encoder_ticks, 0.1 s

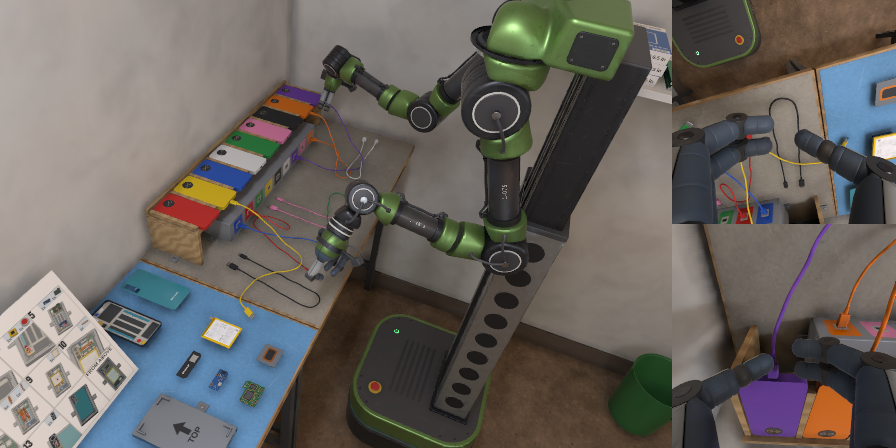R joints 13 23 81 -36 -78 -107, 641 -414 128, 20 -2 -98, -14 99 -5, 17, tips 0 -18 129, 12 16 131, -12 17 131. L joints 12 -26 133 -33 -81 -123, 325 331 123, 8 1 -100, 34 94 4, 18, tips 0 18 129, 12 -17 131, -12 -17 131. Torso joints 749. Base. Camera 67 1113 1063, 22 -70 -68, -92 -38 9
2197,2306,2965,1634,1160,827,17,0,-18,129,12,16,131,-12,17,131,2181,1755,3562,1671,1129,650,18,0,18,129,12,-17,131,-12,-17,131,749,0,0,2048

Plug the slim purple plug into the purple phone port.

2191,2318,2948,1636,1170,831,16,0,-17,129,12,16,131,-12,16,131,2182,1758,3558,1671,1128,649,18,0,18,129,12,-17,131,-12,-18,131,749,0,0,2048
